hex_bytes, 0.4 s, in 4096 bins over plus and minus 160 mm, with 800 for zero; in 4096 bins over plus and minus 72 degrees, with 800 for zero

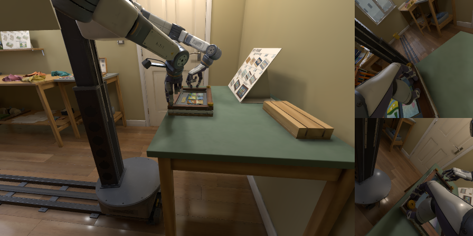R -37 213 683, 0 100 0, -16 0 99, 34, tips 15 22 124, 23 71 125, 6 71 125, -10 40 66, -22 39 59. L 103 220 1009, -1 100 2, 99 1 -16, 21, tips 16 -32 122, 24 -69 124, 6 -68 124, -10 -41 65, -21 -39 58. Base. Camera 1078, -1 40 92, 100 3 0

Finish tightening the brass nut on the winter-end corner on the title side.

7FD7FB81C8057FD347A45800800800800800800800800800800800800800800800800800800800800800AD7800800800800800800800800800800800800800800800800800800
